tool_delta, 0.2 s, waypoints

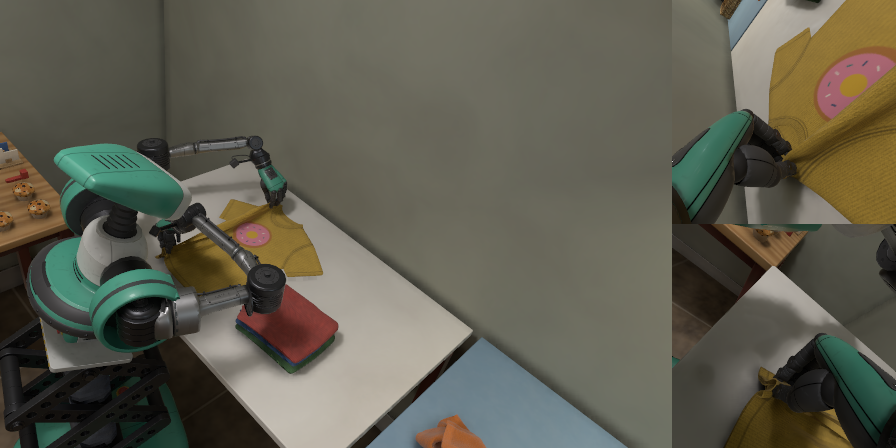R -316 1148 1223, 0 100 0, -71 0 71, 0, tips 15 40 125, 22 52 126, 2 50 126, -12 47 122, -27 49 109. L -26 1148 1525, 10 99 10, -72 0 70, 0, tips 15 -39 126, 22 -55 127, 3 -51 127, -12 -47 122, -28 -49 109. Base. Camera 1197, 11 61 78, 98 -18 0

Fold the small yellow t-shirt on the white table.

R501489488500500500500t506543474i497475488m504487492r500501500l500500500 L498489488t505455474i497526488m503515492l500499500 B500500500
